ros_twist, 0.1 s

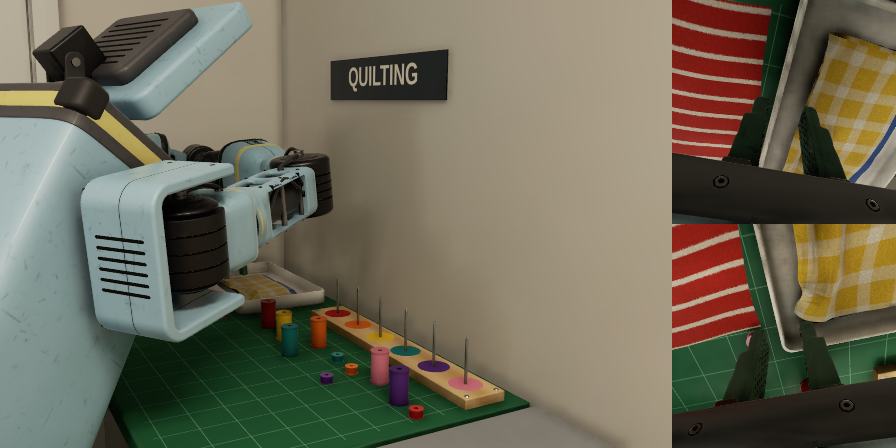R 586 40 83, 5 -4 -100, 84 -53 6, 28. L 675 177 83, 4 -3 -100, 84 -55 5, 28. Base. Camera -550 -785 418, 87 46 -17, 46 -89 0

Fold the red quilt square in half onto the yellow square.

right_twist: {linear: {x: 0.000, y: 0.000, z: 0.000}, angular: {x: 0.00, y: 0.00, z: 0.00}}
right_gripper: {position: 0.028}
left_twist: {linear: {x: 0.000, y: 0.000, z: 0.000}, angular: {x: 0.00, y: 0.00, z: 0.00}}
left_gripper: {position: 0.028}
cmd_vel: {linear: {x: -0.157, y: 0.026}, angular: {z: 0.13}}
